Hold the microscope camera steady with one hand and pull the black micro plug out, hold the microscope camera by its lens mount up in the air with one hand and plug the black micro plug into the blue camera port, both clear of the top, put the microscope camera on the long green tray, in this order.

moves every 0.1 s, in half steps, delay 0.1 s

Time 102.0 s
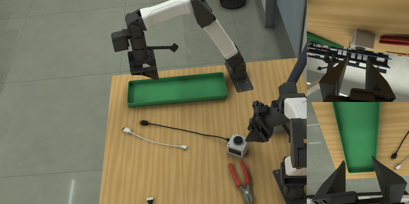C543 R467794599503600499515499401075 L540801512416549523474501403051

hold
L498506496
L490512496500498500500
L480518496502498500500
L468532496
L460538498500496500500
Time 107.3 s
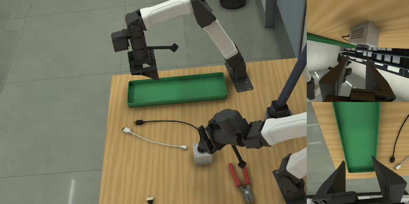C543 R467794599503600499515499401075 L505802509435550558434502425052

L510496498498432498500
L508492498498432500500
L506486500498434502500
L506484502500444502500
L506488504502458502500
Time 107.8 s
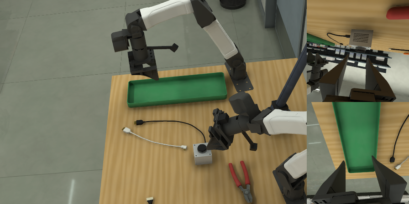C543 R467794599503600499515499401075 L508802508416551516482500402052

L504492504502476500500
hold
hold
L488510496502494502500
L476524488502488502500
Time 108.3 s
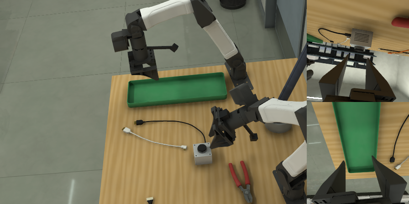C543 R467794599503600499515499401075 L509801508414551500501501400052

L468538488502488500500
L468546486500490498500
L474542490
L482532494
L490520496
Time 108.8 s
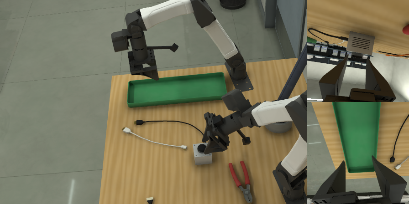C543 R467794599503600499515499401075 L502807506414551495508503400052

hold
hold
hold
R510500474492488506496 L500510500
R522500448484474512490 L496508506498502496460
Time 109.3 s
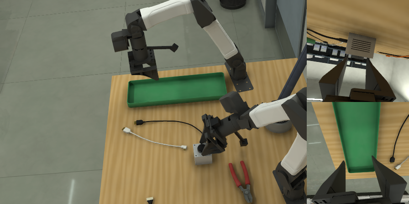C543 R467795598503600498517498401071 L501808507414550495508503400052

R536500422476460518500 L496508508498502496460
R544496408472454524494 L498508506500502496460
R548494400470450526500 L500508504500502496467
R550494398470450526494
R548498400470450524500
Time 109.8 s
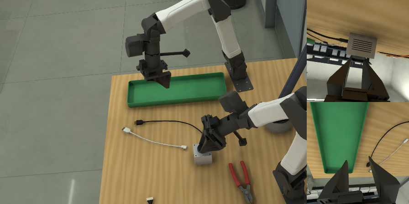C543 R475795580492597479547485413053 L500808507414550494508503400033

R548500402470450524493
R550500402470450524500
R552498398468448524494 L502510500502502496500
R552498400468450522500 L510516488512500494500
R552496402468450524494 L520524472524500492500
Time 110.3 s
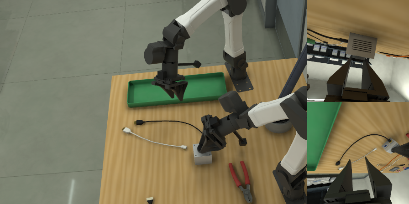C543 R487796555488586450581480446040 L500808507414550495508505400033

R554496402470448524500 L524524466538500492500
R556498404470448524492 L524526466540500492500
R556506402470448522500 L524528470538500490500
R556516404472450520500 L524528472532500490500
R554524406472450520500 L522530480518502490500
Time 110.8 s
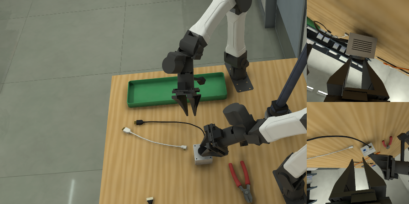C543 R499797533498571429598488485026 L501807502412547511509539408033

R554536408474452520500
R546544428480460514500 L520530488498502488500
R536540452486472510500
R522526476 L520530490
hold
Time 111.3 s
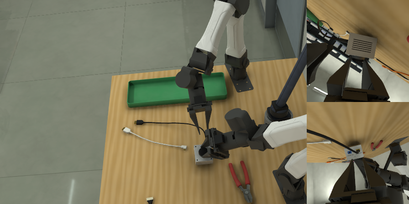C543 R507802519509560420599499511026 L501807502413546514508543410033

R508510496500494500500
hold
hold
hold
R504518496502504500500
R504530492502510504500
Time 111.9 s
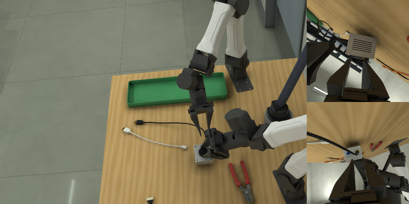C543 R507803518510559420599500513026 L501807502413546514508543410033

R506542486502512504500
R508544482502508504500
R504534480
R502524482500502502500
R500516488
